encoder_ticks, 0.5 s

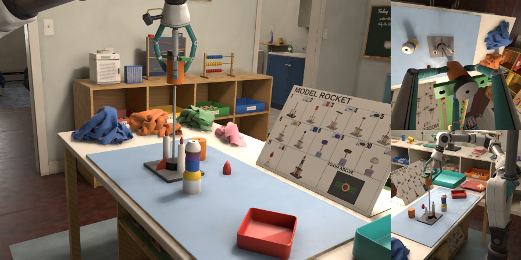R joints 121 54 -107 99 -68 72 163, 564 -145 321, 21 31 -93, 47 80 38, 44, tips 0 -26 198, 26 15 199, -26 15 199. Torso joints 318. Camera -2 -1073 456, 55 79 -27, 83 -56 4
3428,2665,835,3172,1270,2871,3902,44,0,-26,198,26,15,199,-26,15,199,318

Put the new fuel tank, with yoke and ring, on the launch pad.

3377,2678,819,3200,1226,2813,3908,30,0,-8,193,-7,2,187,7,1,187,318
